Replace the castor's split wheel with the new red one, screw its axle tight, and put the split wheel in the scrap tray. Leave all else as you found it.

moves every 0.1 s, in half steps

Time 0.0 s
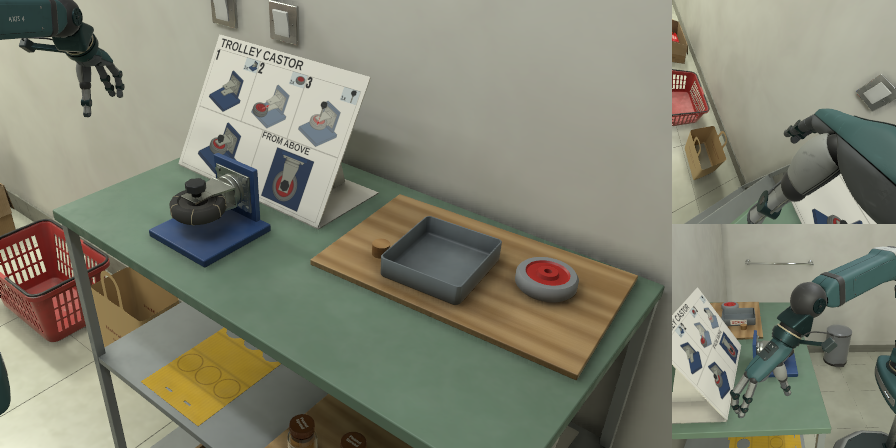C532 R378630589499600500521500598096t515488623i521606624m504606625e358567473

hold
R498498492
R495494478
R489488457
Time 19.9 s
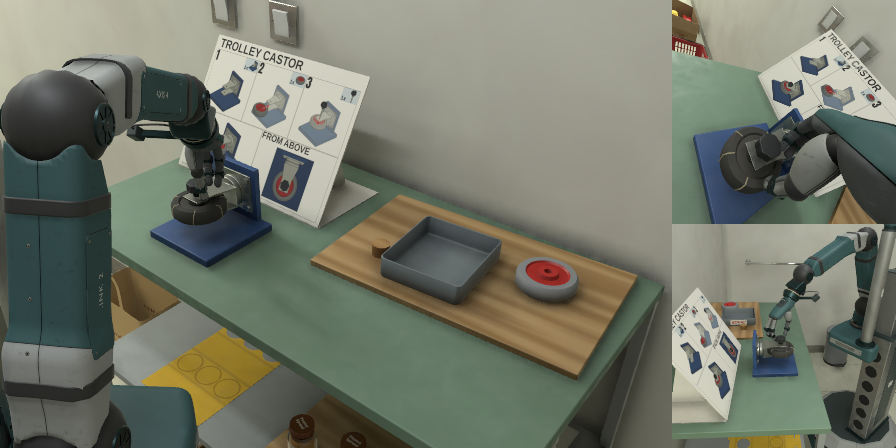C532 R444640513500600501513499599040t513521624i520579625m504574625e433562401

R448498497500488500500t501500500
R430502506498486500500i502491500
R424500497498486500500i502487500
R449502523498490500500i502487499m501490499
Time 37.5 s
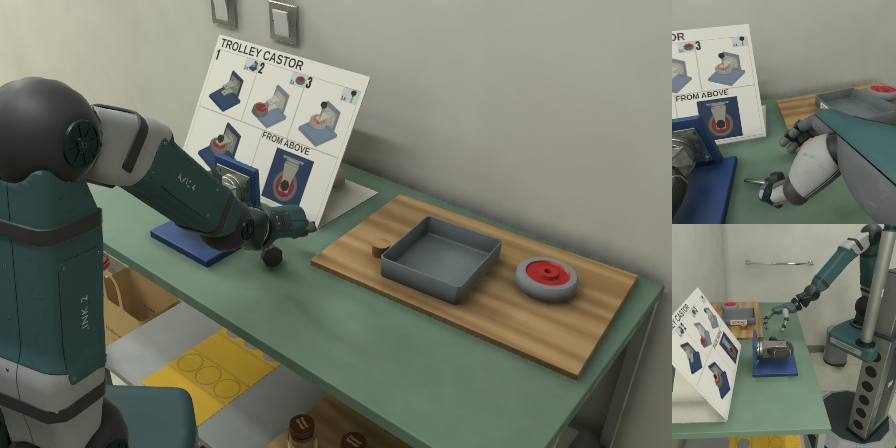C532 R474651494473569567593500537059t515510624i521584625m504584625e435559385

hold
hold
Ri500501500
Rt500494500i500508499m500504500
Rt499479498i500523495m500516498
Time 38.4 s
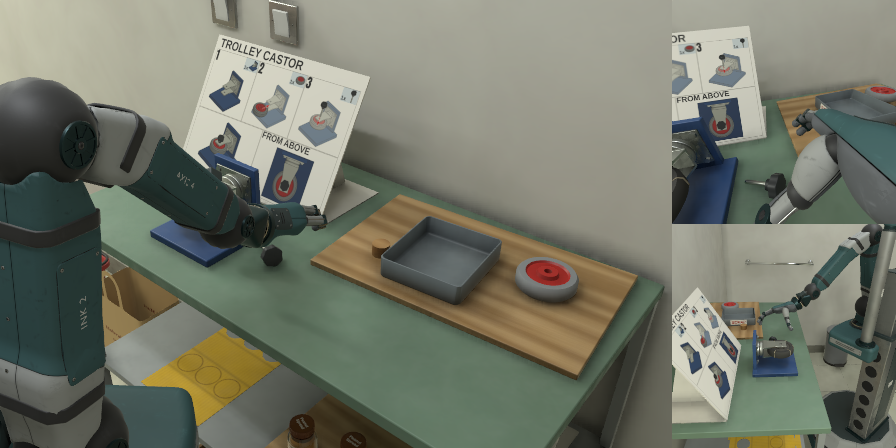C532 R474650494473569567593500537096t515467610i521627609m504624612e434559385

Rt500495494m500510493
Rt501498497m500504497
R500498500t501503502i500494505m500494505
R496494502498496496500t501512510i500488510m500489510
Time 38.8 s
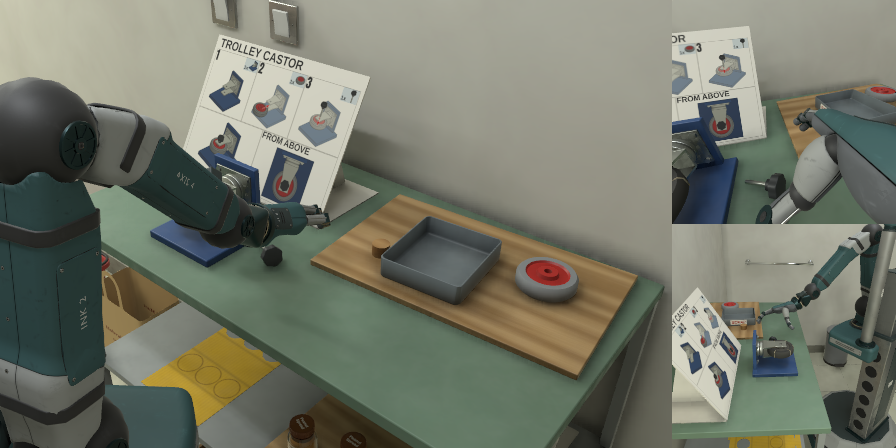C532 R474650494473570567593500537096t515466608i521626610m504627611e434559385

R490490505494490492500t500511509i500488509m500489509
R483486511491484485500t500510507i500494504
R479480515487480481500t500506504i500495504m500495504
R475478517485476479500t500502502i501500500m499500500
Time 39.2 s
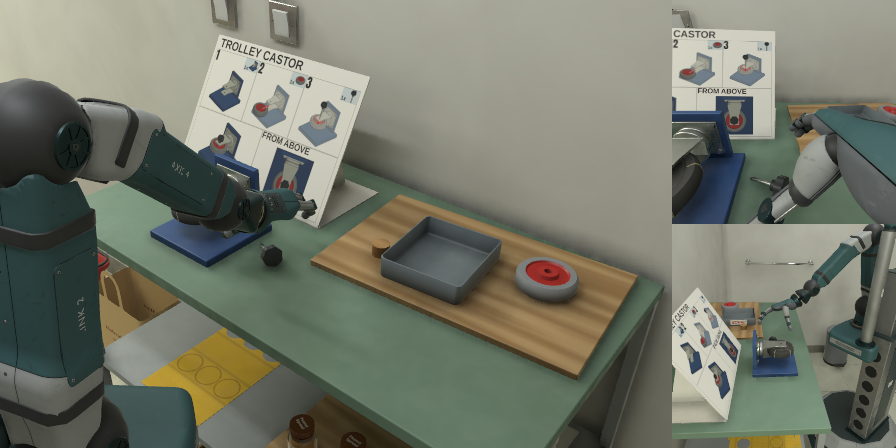C532 R470647496474578557587492549096t515478617i521617618m504617619e433559383

R473476518485474477500t500496498i500496502m500498501
R473476518487474477500i500498501m500498501
R471476516487474479500t500501500
R471476516487474479500t500504502
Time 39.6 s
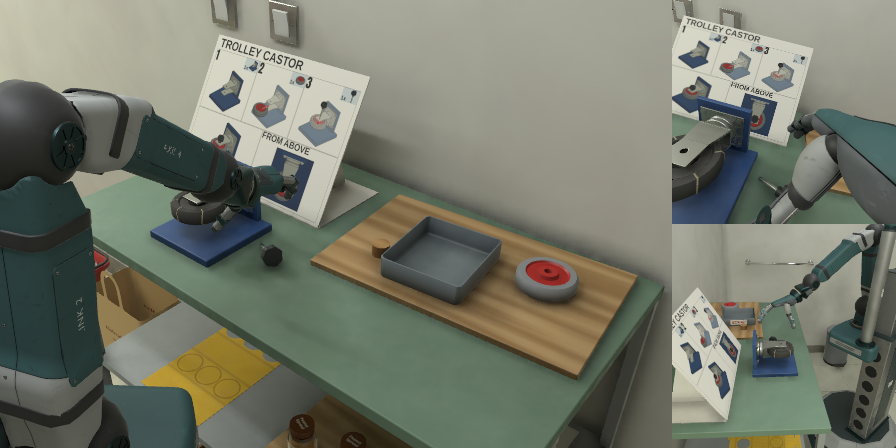C532 R465642499478587544573485567096t515476616i521615619m504615620e432558382

R471476518487472477500t500505502
R471480518487472477500t500506502i500495502m500497501
R471482518487474479500t500499499i500499500m500499500
R471484518489472479500t502499500i500501500m500501500
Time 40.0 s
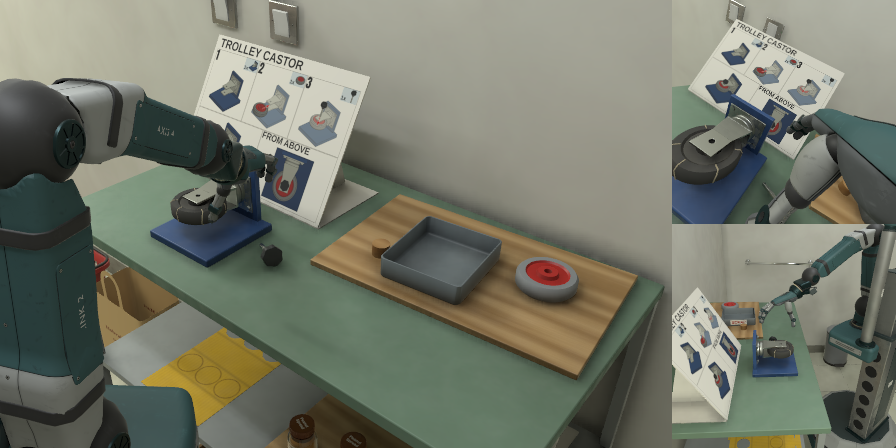C532 R459638502486594531554481582096t515480618i521612620m504614621e432558383

R471486516489472477500t500499500m500501500
R469490516489472479500m500501500
R469492516489472479500t500501500
R471494516491472479500t499500500
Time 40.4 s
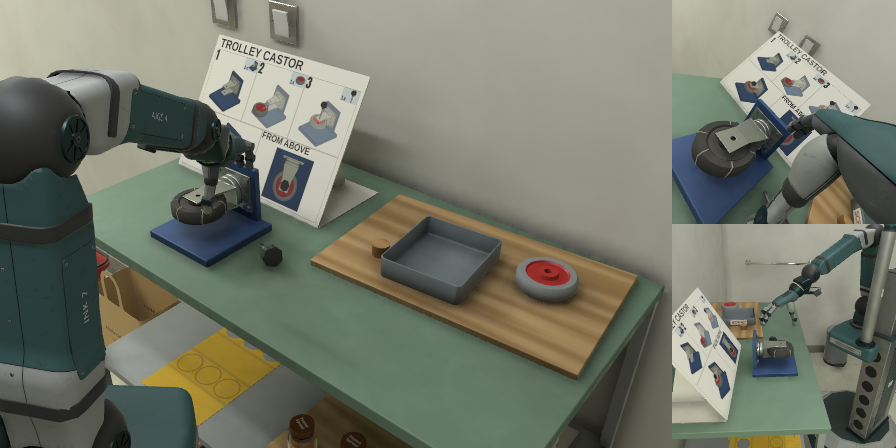C532 R453636506496598521532481593096t516480618i521615619m504615621e432559386

R471496516491472479500
R469498516491470479500t499499500
R469500516491470477500
R471500514493470480500
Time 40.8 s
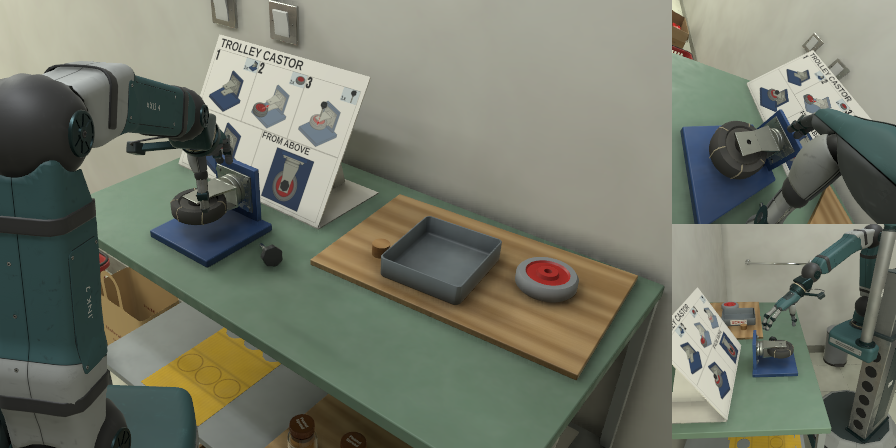C532 R448636509509598515507484598096t515479618i521615619m504615621e432559389

R471504514493472480500
R469504516493470480500
R469506514493470480500
R471506512493470480500
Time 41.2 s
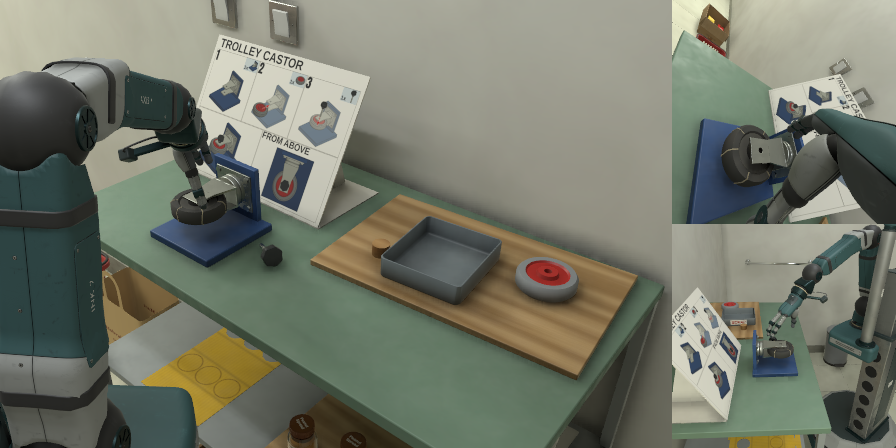C532 R442637512522597513482490598096t515479618i521615619m504615621e431560393

R471504514493470480500
R471504514493472482500
R473506510495476484500
R482504507497482488500
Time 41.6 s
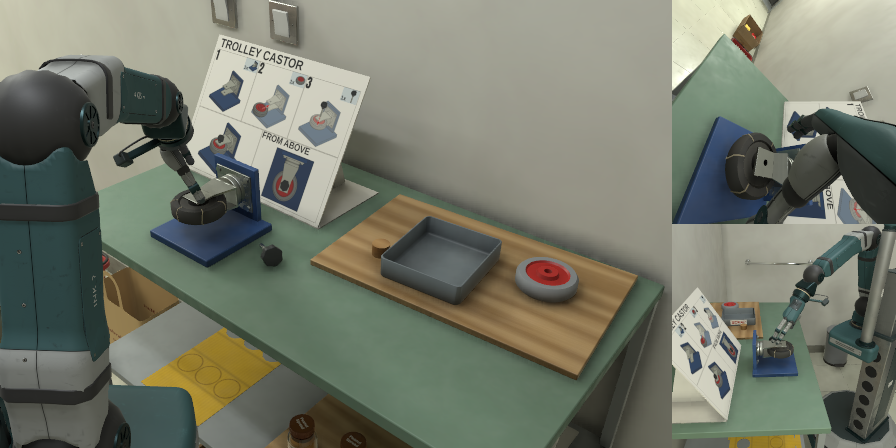C532 R437638514532593515462498593096t515479618i521615619m504615621e430561397

R488502505498488492500
R494500504500494496500
hold
hold
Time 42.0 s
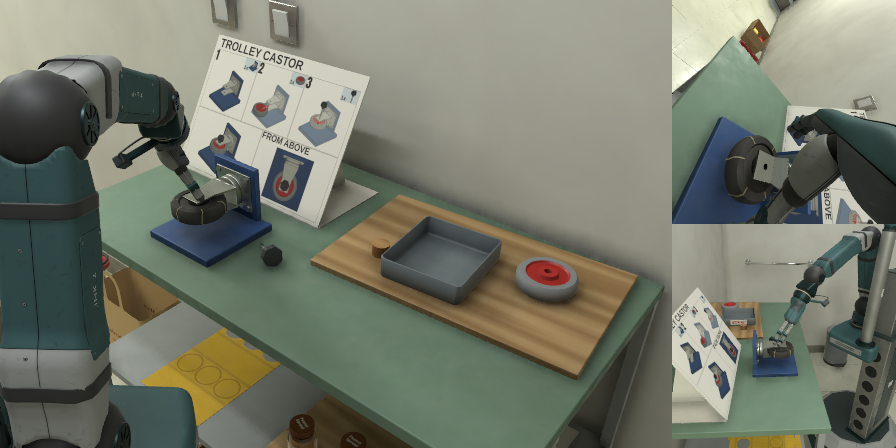C532 R436638515534593516459500591096t515479618i521615619m504615621e430561398

R502510504
R504522508
R508532508
R508536508500502500500
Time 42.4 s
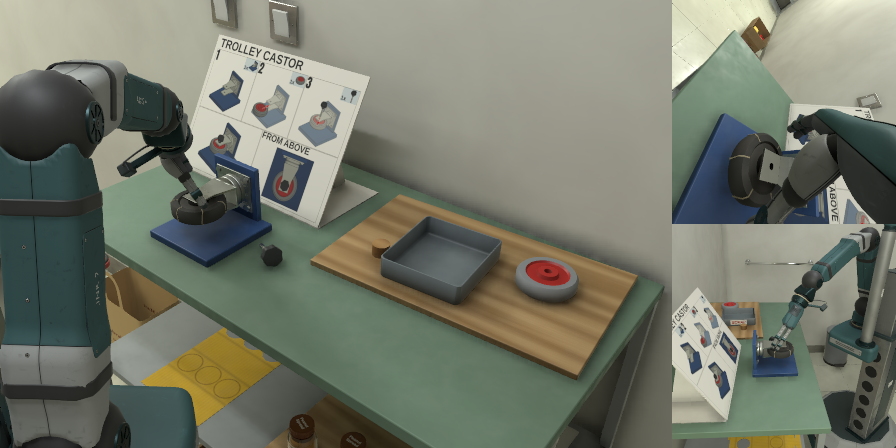C532 R437643517534593516459500591096t515479618i521615619m504615621e430562400

R506536506
R502532504
R500526500
R500520500
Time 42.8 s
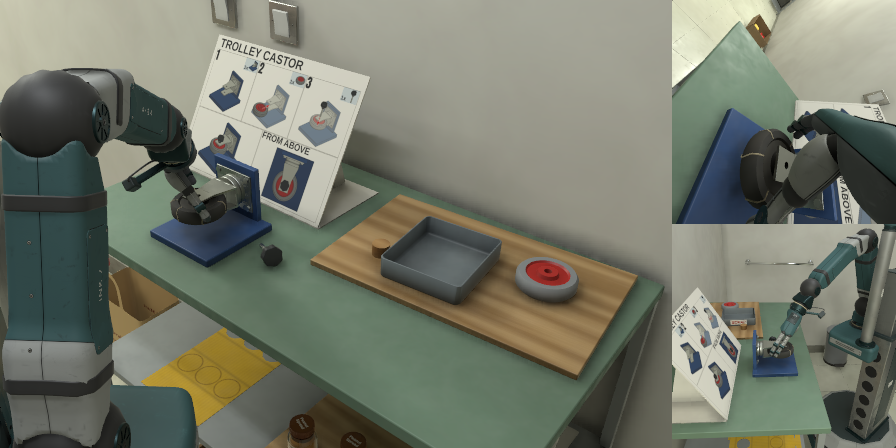C532 R438650518534593515460500591096t515479618i521615619m504615621e431563404

hold
R500504500
hold
Rt500509505i500486506m500488505
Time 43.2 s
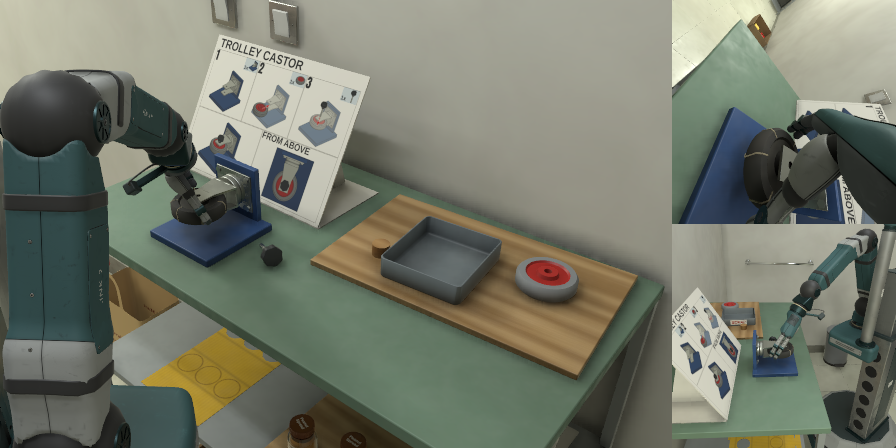C532 R438651518534593515460500591096t515479618i521615620m504615621e431564405

Rt500511506
Rt500513506i500487505m500488504
Rt501513503i500492502m500490501
Rt501506501i500498500m500495500
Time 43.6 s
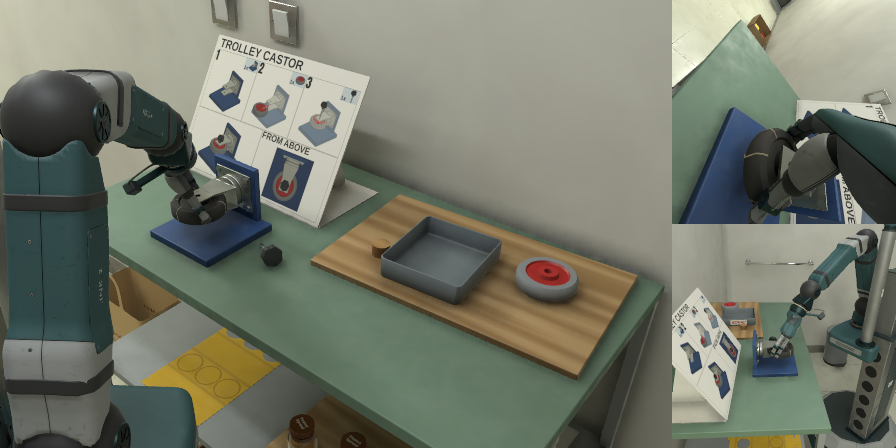C532 R438651518534593515460500591096t515488623i521601625m504601625e431564404

Rt501503501m500501500
Rt500513504i500492502m500498500
Rt500523505i500485503m500493500
Rt500530505i499479503m500489501
hold
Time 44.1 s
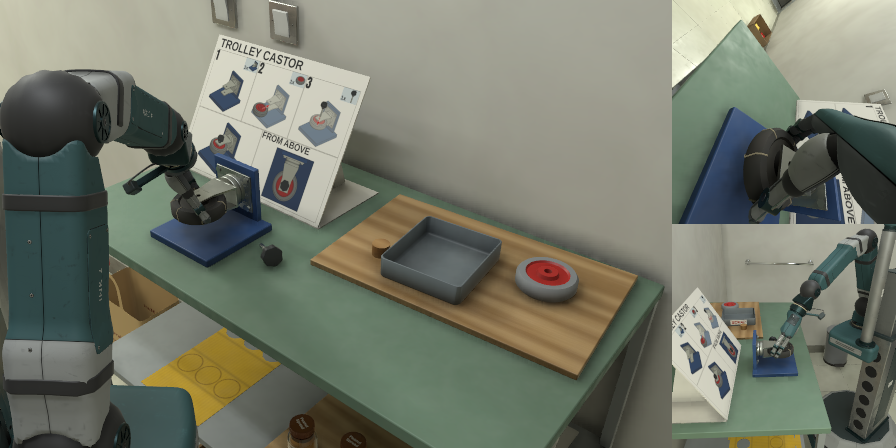C532 R438651517534593515460500591095t515491624i521601625m504601625e431564404

Rt501530504i499479503m500489501
Ri499479502
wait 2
R489500487500498500500
R477500475500496500500
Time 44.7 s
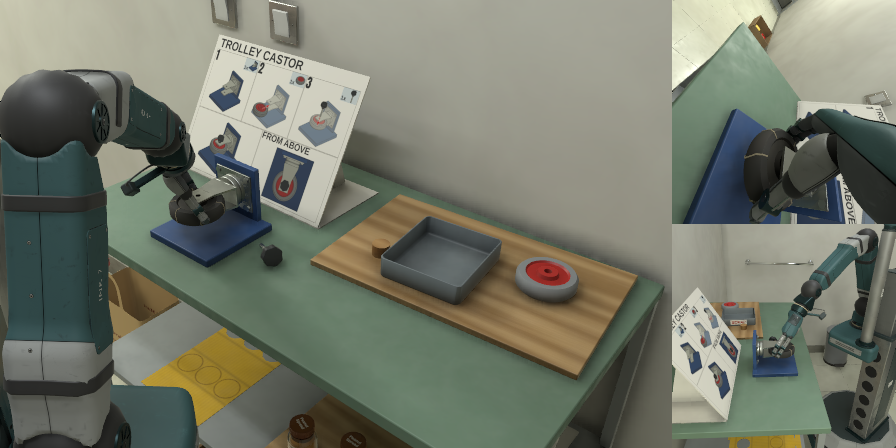C532 R436651516534593516459500591094t514491624i521600625m504600626e431563404

R470500462500494500500
R466500458500494500500
R462498458500492500500
R464496458500492500500
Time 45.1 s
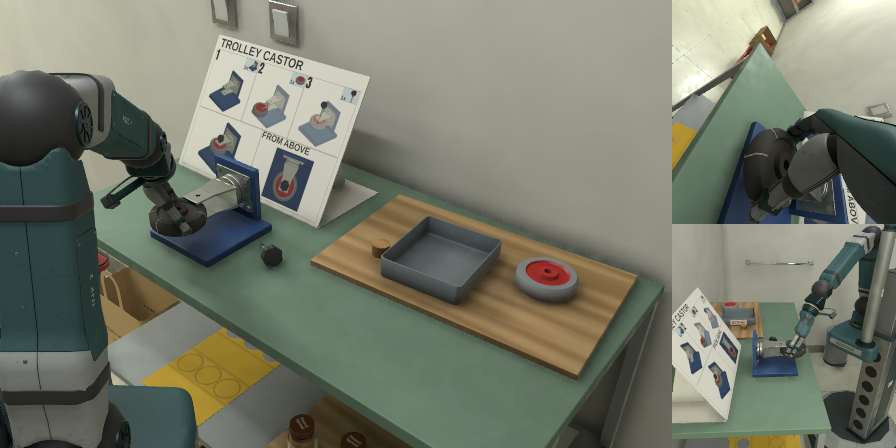C532 R429651507534592518454500589094t515491624i521600625m504600626e429561396

R471492454
R483488453498498502500
R517474455498504500500
R553460459500512500500
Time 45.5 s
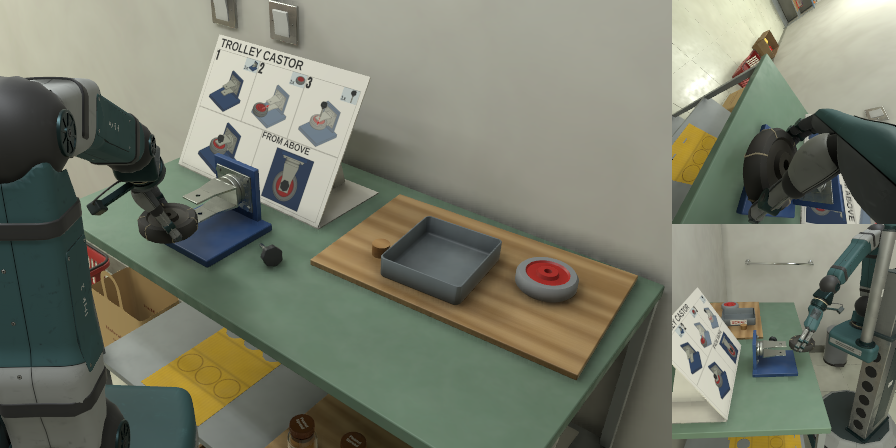C532 R430647497534593517454500589094t515491624i521600625m504600626e429559386

R576458462500518500500
R588464467498522500500
R598476478498524500500t499529503
R605488488500524500500
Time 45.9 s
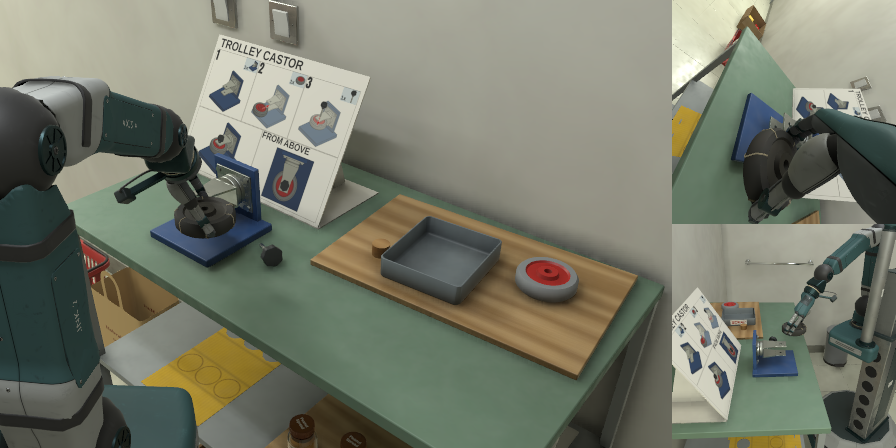C532 R448641491535593511470500595094t515491624i521600625m504600626e430558377

R609498494500524498500
R610502499500524498500
R610504499500524498500
R612506499500524498500
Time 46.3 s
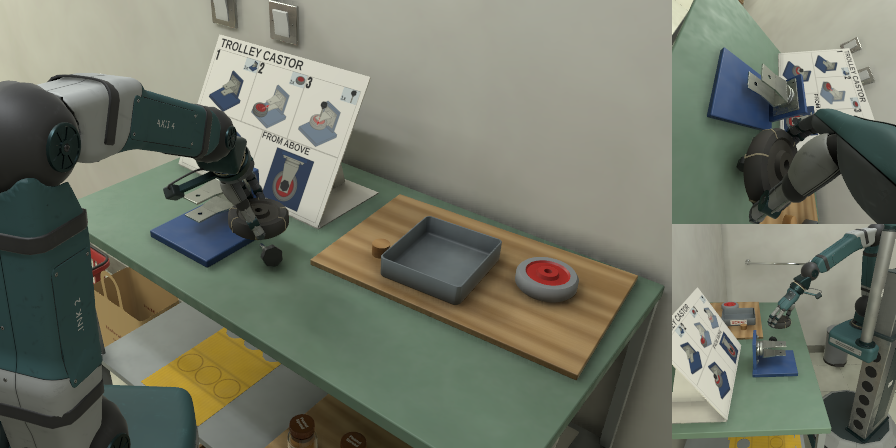C532 R470641491537593505487500599094t514491624i521600625m504600626e432558381

R612506497500524500500
R610506497500522498500
R610506497500520498500
R610506497500520498500
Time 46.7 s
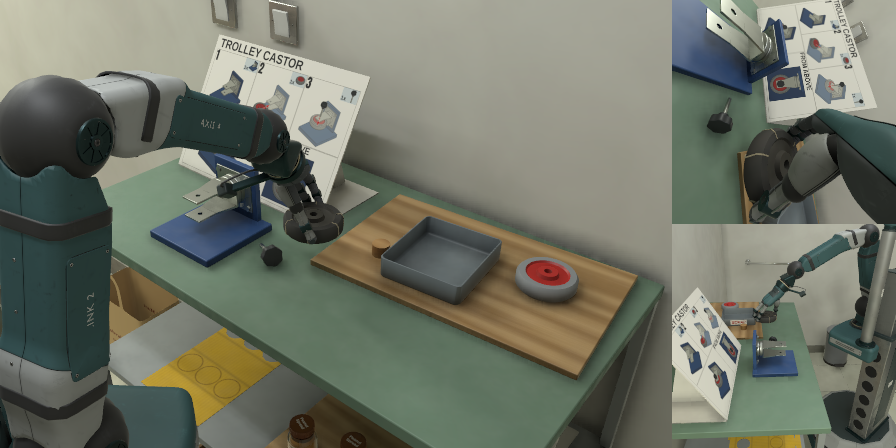C532 R493643490537593499503500600094t514491624i521600625m504600626e437560389

R610506497500520498500
R610506497500518498500
R610506497500518498500
R610506497500518498500
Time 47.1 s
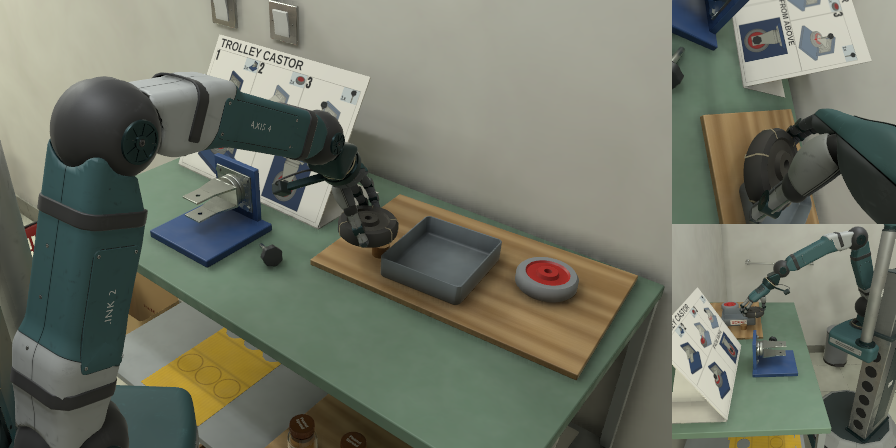C532 R516644490537593493517500599094t514491624i521600625m504600626e445563397

R610504497500516498500t501529504
R608504496500516498500
R600506496500514498500
R590506495500512498500
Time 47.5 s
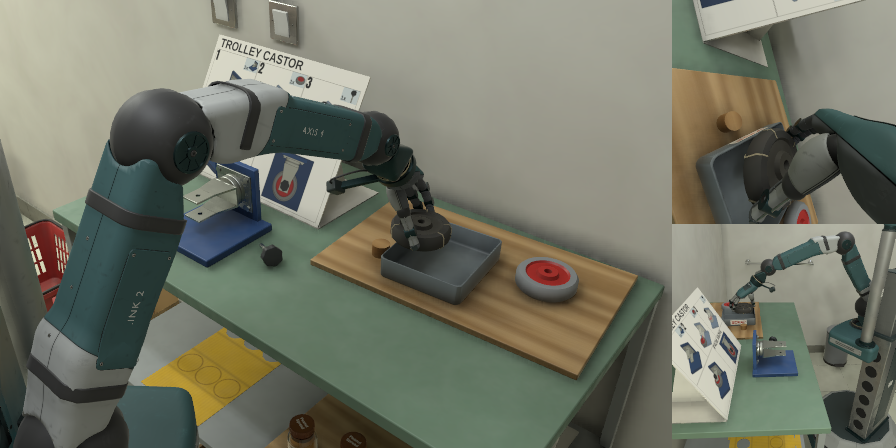C532 R537646490536593489527501596094t514490624i521600625m504600626e456568404

R568502496502510498500
R544502499
R522500497500502498500
hold
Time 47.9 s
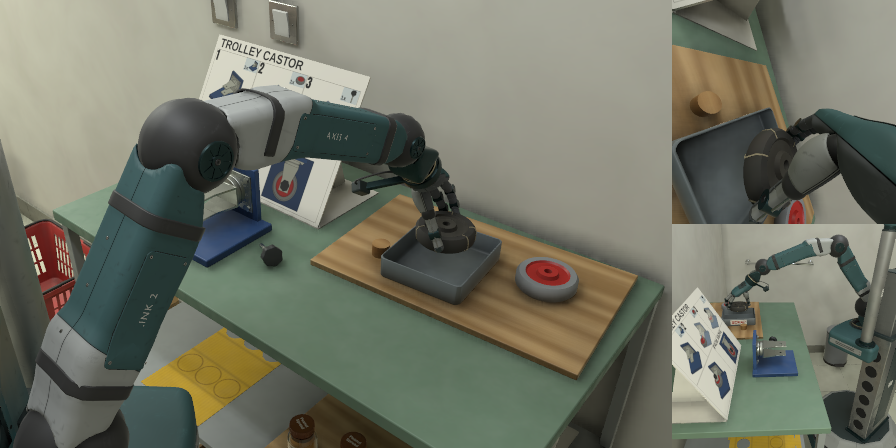C532 R546647490536593488531500595094t514490624i521600625m504600626e462572407

hold
hold
R498512502500498498500
R496526502498494496500
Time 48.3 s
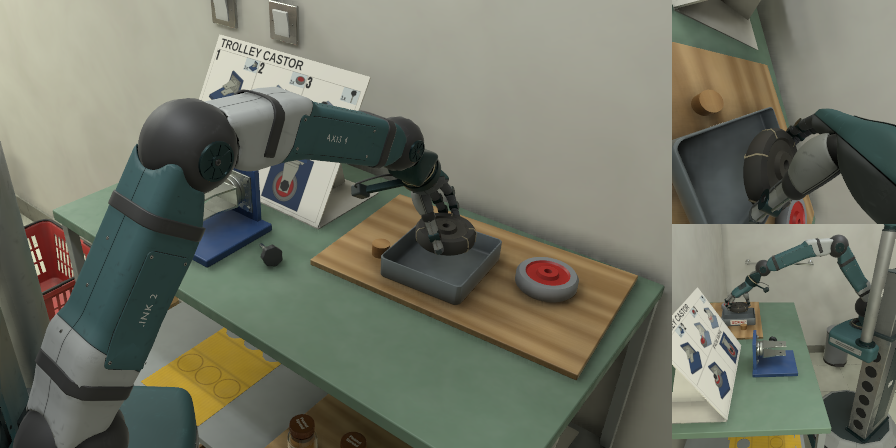C532 R545648490537592489530500595094t514490624i521600625m504600626e462572407

R496532502498494496500
R498534502498496498500
R498534500
R500534500
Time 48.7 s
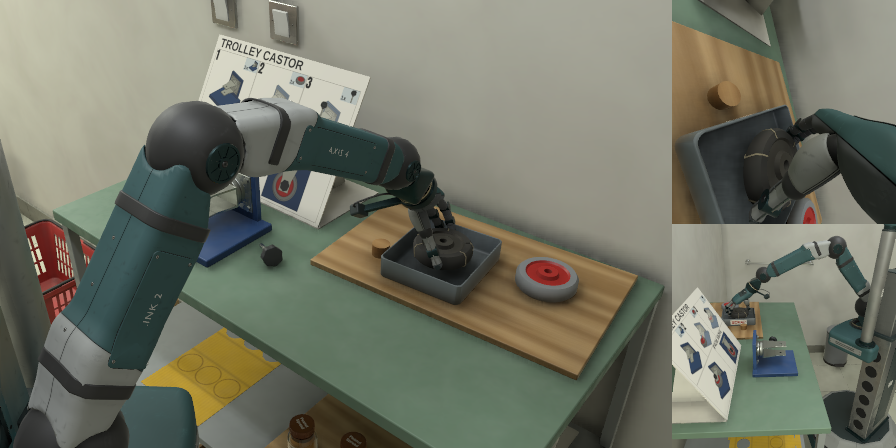C532 R545656490539592488527501596094t514490624i521600625m504600626e463573408

R500528500
R500522500
R498512500
hold
